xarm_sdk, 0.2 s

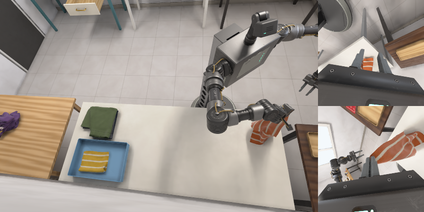R 501 -86 1237, 17 69 -70, 7 -72 -69, 2. L 448 306 1011, 17 -41 -89, 99 7 16, 39. Base. Camera 505 -815 2270, -42 13 -90, 53 84 -12
right.set_servo_cartesian([500.9, -86.0, 1237.3, -135.2, -10.1, -3.9])
right.set_gripper_position(17)
left.set_servo_cartesian([447.7, 305.8, 1010.7, 170.1, 24.8, 89.9])
left.set_gripper_position(303)
base.move(0.0, 0.0, 0.0)

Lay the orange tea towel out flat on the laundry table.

right.set_servo_cartesian([499.3, -86.4, 1237.9, -135.1, -10.1, -4.0])
right.set_gripper_position(0)
left.set_servo_cartesian([446.4, 305.5, 1011.4, 170.0, 24.8, 89.9])
base.move(-17.3, 0.2, -1.6)
